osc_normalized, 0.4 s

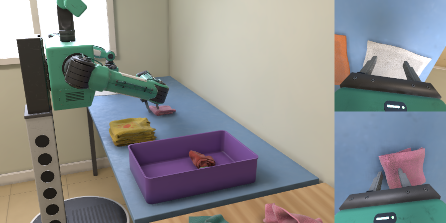R 524 205 25, 26 -1 -97, 97 -1 26, 45. L 363 694 70, 0 -1 -100, -100 0 0, 78. Base. Camera -58 -1732 740, 31 89 -34, 94 -33 -2

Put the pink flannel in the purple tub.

[0.010, -0.001, -0.023, 0.000, 0.000, 0.000, 0.17, 0.000, 0.000, 0.000, 0.000, 0.000, 0.000, -0.42, 0.000, 0.000, 0.000]
